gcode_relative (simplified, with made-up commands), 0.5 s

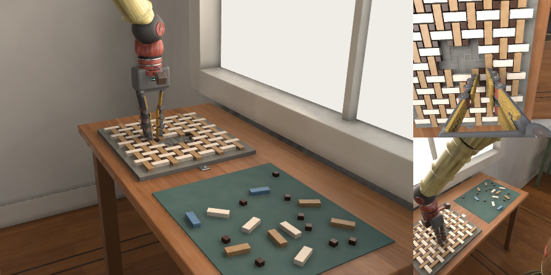R 711 124 39, 0 0 -100, -94 33 0, 21. Camera -22 -734 469, 69 62 -38, 67 -74 0

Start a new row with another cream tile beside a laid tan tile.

G91 G1 X-4.6 Y-12.5 Z18.0 A0.2 B-0.1 C-2.6 S24.5
